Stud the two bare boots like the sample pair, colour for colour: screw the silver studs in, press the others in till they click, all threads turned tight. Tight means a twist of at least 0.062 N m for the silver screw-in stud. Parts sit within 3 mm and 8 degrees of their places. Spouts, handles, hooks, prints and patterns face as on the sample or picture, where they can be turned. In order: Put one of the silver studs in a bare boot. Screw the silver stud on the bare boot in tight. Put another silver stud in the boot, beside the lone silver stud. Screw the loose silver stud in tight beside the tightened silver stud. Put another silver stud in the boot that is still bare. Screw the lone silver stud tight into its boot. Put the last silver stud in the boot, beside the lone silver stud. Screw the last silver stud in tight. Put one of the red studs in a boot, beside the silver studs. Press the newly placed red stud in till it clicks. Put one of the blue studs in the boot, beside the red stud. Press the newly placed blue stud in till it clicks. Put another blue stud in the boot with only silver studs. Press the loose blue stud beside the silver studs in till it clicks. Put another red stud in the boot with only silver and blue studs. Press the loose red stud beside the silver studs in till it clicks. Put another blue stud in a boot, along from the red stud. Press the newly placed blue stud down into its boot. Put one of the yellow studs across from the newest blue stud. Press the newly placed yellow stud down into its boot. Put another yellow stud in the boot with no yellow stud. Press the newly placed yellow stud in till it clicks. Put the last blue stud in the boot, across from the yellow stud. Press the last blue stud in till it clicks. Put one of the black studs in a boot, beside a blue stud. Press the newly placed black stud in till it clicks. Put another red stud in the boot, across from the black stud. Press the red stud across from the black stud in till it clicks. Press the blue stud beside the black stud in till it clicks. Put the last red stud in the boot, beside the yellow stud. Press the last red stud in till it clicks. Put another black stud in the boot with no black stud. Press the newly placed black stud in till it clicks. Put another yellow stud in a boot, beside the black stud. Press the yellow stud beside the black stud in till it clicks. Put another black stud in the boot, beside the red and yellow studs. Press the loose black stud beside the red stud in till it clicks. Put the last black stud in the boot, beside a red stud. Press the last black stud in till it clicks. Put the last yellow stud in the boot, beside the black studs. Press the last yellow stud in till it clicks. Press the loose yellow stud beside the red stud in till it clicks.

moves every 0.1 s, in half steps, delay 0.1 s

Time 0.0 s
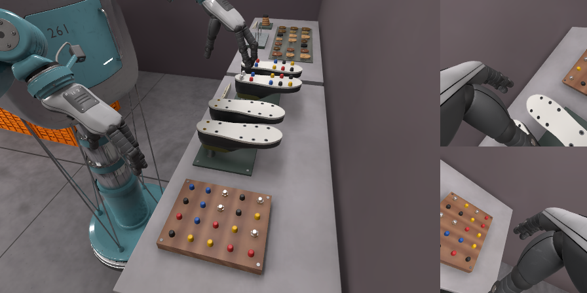C543 R451580331500600500588500452096t515488623i521606624m504606625e374565306 L504566401500600500412500548096t515512623i521394624m504394625e494539482

hold
B501497501
B503488504
B506476508
B509464511
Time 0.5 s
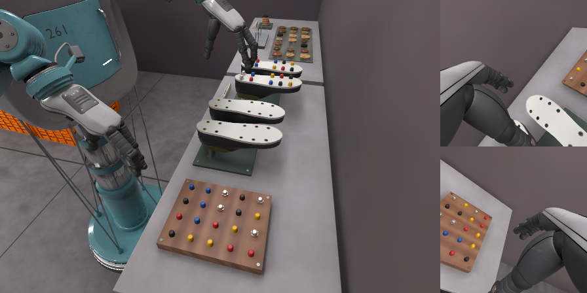C543 R451580329500600500588500453096t515488623i521606624m504606625e375565304 L503566399500600500412500547096t515512623i521394624m504394625e493539480

B511455514
B513447516
B515442518
B516439520
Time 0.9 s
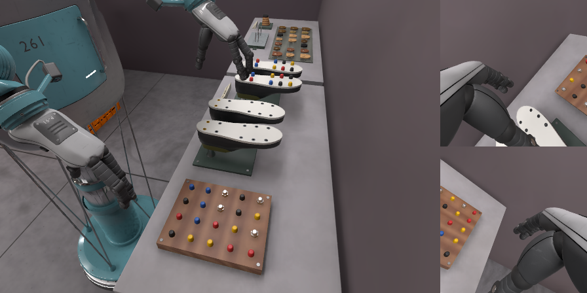C543 R450580310500600500590500457096t515488623i521606624m504606625e375565285 L499566383500600500410500543096t515512623i521394624m504394625e486539466

B516439520
B515441519
B514445517
B512451516
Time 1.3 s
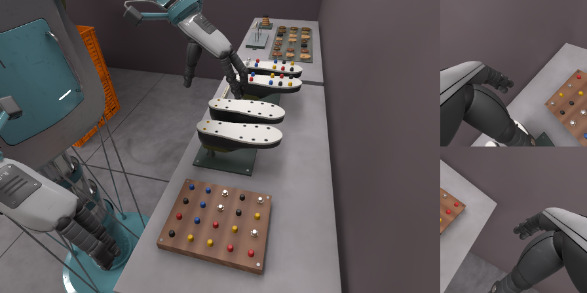C543 R450580287500600500593500463096t515488623i521606624m504606625e377565258 L495566363500600500407500537096t515512623i521394624m504394625e477539445

B510460513
B507470510
B504481506
hold
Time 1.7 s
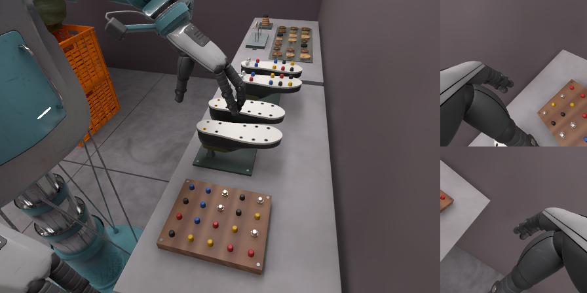C543 R451581273500600500594500466096t515488623i521606624m504606625e379565239 L493566350500600500406500534096t515512623i521394624m504394625e471539430

hold
hold
hold
hold
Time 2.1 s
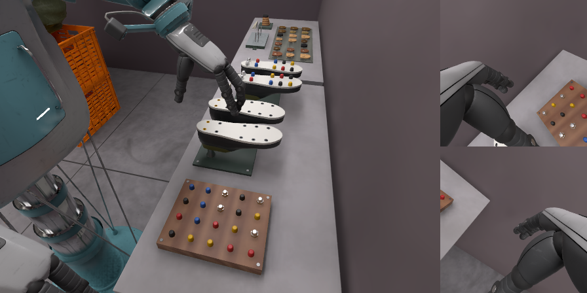C543 R451580273500600500594500466096t515488623i521606624m504606625e379565238 L493566351500600500406500534096t515512623i521394624m504394625e470539429

hold
hold
hold
R500506500e501512507 L500506500e498520495
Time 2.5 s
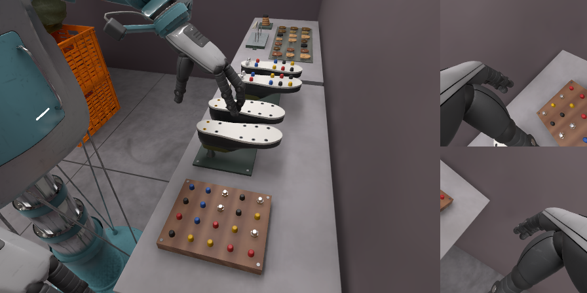C543 R451580273500600500594500466096t515488623i521606624m504606625e379565237 L493566350500600500406500534096t515512623i521394624m504394625e470539429

R500518500e502538517 L501518498e492560485
R500532500e503560524 L501530498e489590474
R500534500e505564525 L500534500e488596471
R500524500e505552525 L500524500e486580470
